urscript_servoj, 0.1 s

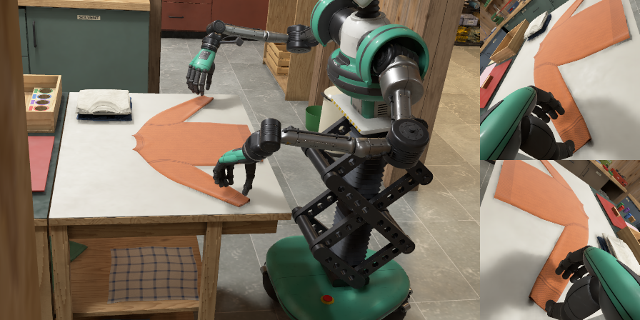R joints 11 60 1 100 89 -74 -49, 462 -355 44, 0 1 -100, 56 83 1, 44, tips 15 17 124, 21 76 126, 4 76 125, -12 77 122, -28 78 109. L joints 30 66 -22 94 97 -68 -51, 494 336 45, 1 -2 -100, -51 86 -2, 44, tips 15 -17 124, 21 -76 126, 4 -76 125, -12 -77 122, -28 -78 109. Torso joints 226. Base. Camera 867 1721 855, -23 -86 -46, -97 22 9
servoj([0.2000, 1.0426, 0.0258, 1.7523, 1.5481, -1.2961, -0.8517]) # right
rq_move(139) # right
set_thumb([0.015, 0.017, 0.124]) # right
set_index([0.021, 0.076, 0.126]) # right
set_middle([0.004, 0.076, 0.125]) # right
set_ring([-0.012, 0.077, 0.122]) # right
set_little([-0.028, 0.078, 0.109]) # right
servoj([0.5244, 1.1444, -0.3816, 1.6415, 1.6877, -1.1828, -0.8973]) # left
rq_move(139) # left
set_thumb([0.015, -0.017, 0.124]) # left
set_index([0.021, -0.076, 0.126]) # left
set_middle([0.004, -0.076, 0.125]) # left
set_ring([-0.012, -0.077, 0.122]) # left
set_little([-0.028, -0.078, 0.109]) # left
set_torso([0.226])
set_base([0.000, 0.000, 0.0000])

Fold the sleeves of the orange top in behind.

servoj([0.1406, 1.0280, 0.0624, 1.7708, 1.5424, -1.2551, -0.8442]) # right
rq_move(137) # right
set_index([0.021, 0.076, 0.125]) # right
set_ring([-0.012, 0.076, 0.122]) # right
servoj([0.4817, 1.1488, -0.3692, 1.6517, 1.7026, -1.1448, -0.9074]) # left
rq_move(138) # left
set_thumb([0.015, -0.018, 0.124]) # left
set_base([0.000, 0.000, -0.0001])
